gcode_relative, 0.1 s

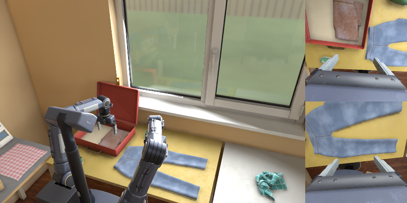R 401 -187 217, 0 0 -100, 0 -100 0, 110. L 475 192 221, 0 0 -100, 0 -100 0, 110. Base. Camera -606 -630 1245, 78 35 -52, 39 -92 -3

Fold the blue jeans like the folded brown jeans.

T1 G91 G1 X2.4 Y0.0 Z-1.0
T2 G91 G1 X2.4 Y0.0 Z-1.2
M100 (base) 19.9 0.0 0.0
